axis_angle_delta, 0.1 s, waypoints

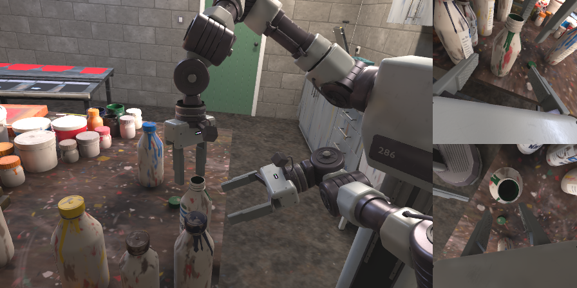R 482 -322 149, 6 12 -99, 99 12 7, 53. L 428 -239 113, 76 -51 -39, -56 -83 0, 104. Camera 792 103 497, -60 -67 -44, -77 64 7

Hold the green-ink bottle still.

right position: -1.4 -5.6 -6.2; rotation: -0.17 -0.02 0.99 29.9
left position: 0.1 0.0 0.0
